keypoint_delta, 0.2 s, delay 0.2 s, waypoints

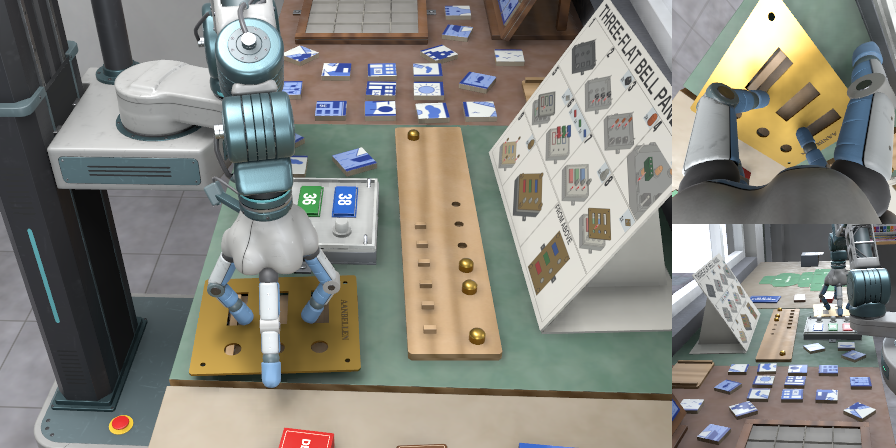R -92 691 758, 0 100 0, 100 0 1, 59, tips 0 -39 156, 109 0 150, 0 39 156, -116 0 145. Base. Camera 725, -2 59 80, 100 3 0

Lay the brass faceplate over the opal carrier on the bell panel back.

R500490499515500502485500502t500527488i497500502m500458478r501500501 B500500500
